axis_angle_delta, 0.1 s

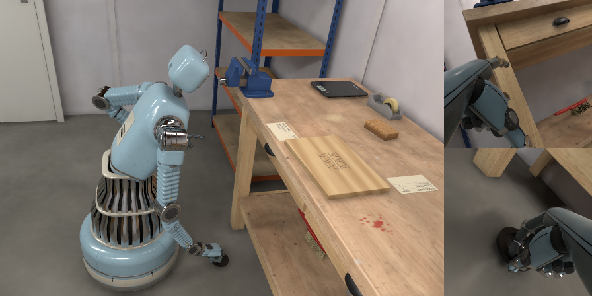R 402 -123 32, -5 -2 -100, 95 30 -5, 4, tips 16 77 126, 25 99 127, 6 97 128, -9 62 63, -21 61 54. L 316 178 501, 48 -48 -73, -74 23 -64, 92, tips 16 -23 126, 29 -200 92, 6 -63 69, -9 -58 62, -21 -57 57. Camera 57 -1356 1507, 23 82 -53, 97 -22 7

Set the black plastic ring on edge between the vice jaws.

right position: -0.3 -0.4 2.1; rotation: 0.34 -0.94 0.01 0.3; gripper: 0.0; thumb: 0.0 0.5 -0.1; index: 0.0 -0.2 0.0; middle: 0.0 -0.3 -0.1; ring: -0.1 0.0 -0.3; little: 0.0 0.0 -0.2
left position: 0.0 0.0 0.0; gripper: 9.3; index: 0.0 -0.1 0.0; ring: 0.0 0.1 0.1; little: 0.1 -0.1 0.0
